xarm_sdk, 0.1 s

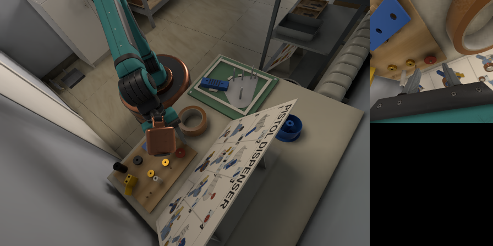R 733 -369 62, 52 -17 -84, 32 95 0, 54. Camera 972 -441 605, -43 25 -87, 75 63 -19
arm.set_servo_cartesian([732.7, -369.3, 61.8, 179.8, 33.2, 161.2])
arm.set_gripper_position(416)

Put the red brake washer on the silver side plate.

arm.set_servo_cartesian([740.3, -371.8, 45.9, 180.0, 33.1, 161.3])
